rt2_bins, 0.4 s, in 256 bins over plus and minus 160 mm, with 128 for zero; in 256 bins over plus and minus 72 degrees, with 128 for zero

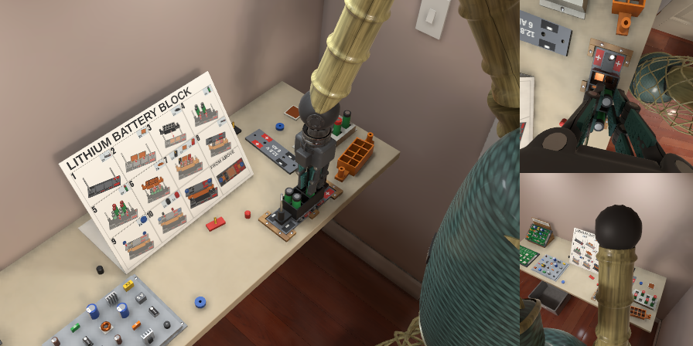R 501 -168 946, 0 1 -100, -94 34 0, 18. Camera 238 683 1964, 28 -60 -75, -91 -42 0

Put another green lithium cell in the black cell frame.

0 128 128 130 127 128 128 182
